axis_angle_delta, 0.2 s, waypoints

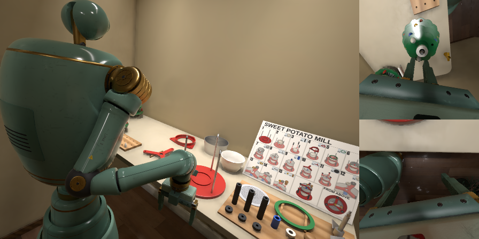R 60 -450 0, 0 0 -100, 0 -100 0, 110. L 487 253 237, 1 -1 -100, -72 69 -1, 21. Base. Camera -387 -610 508, 87 37 -32, 42 -90 11

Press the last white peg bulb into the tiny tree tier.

right position: 0.0 0.0 0.0
left position: -1.6 -1.9 2.0; rotation: -0.03 0.10 0.99 5.0
base: 0.0 0.0 0.0
